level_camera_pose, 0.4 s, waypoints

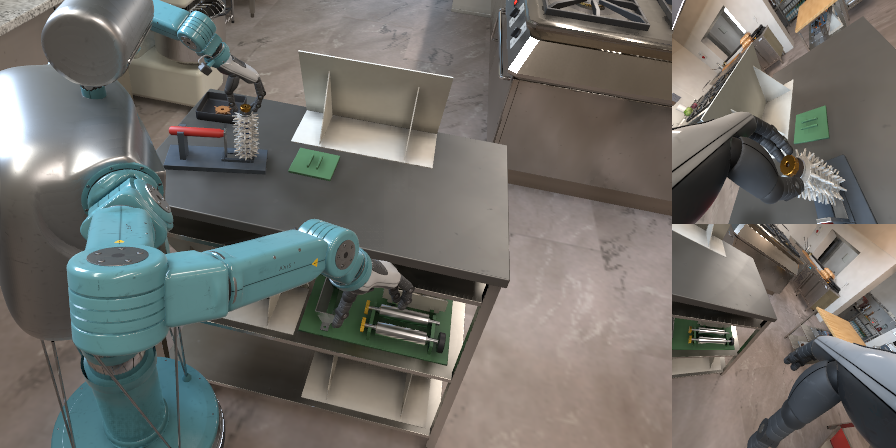R 117 707 601, 0 100 0, 88 0 47, 96, tips 15 -12 123, 21 106 124, 4 106 125. L -171 725 1267, -1 100 0, -93 -1 -36, 33, tips 15 -23 124, 24 -71 126, 6 -71 125. Base. Camera 904, 6 66 75, 100 -9 0
R529677400500600500588500547096t500500500i500500500m500500500 L457681567499600500407499464033t500500500i500500500m500500500 B500500500

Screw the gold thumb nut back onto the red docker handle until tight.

L458681567500600499473499404034
